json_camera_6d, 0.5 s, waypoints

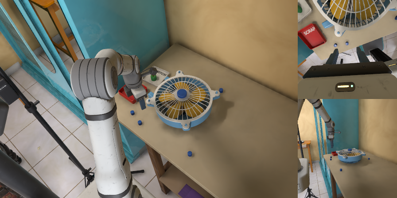R -39 10 1197, 15 60 78, 46 66 -60, 58. Camera 1095, -16 -61 -78
{"arm": {"position": [-0.039, 0.010, 1.197], "rotation": [0.877, -0.447, 0.176, 0.456, 0.661, -0.596], "gripper": 0.058}}

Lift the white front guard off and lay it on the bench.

{"arm": {"position": [0.141, -0.055, 1.200], "rotation": [0.988, -0.113, -0.108, 0.024, 0.789, -0.613], "gripper": 0.058}}
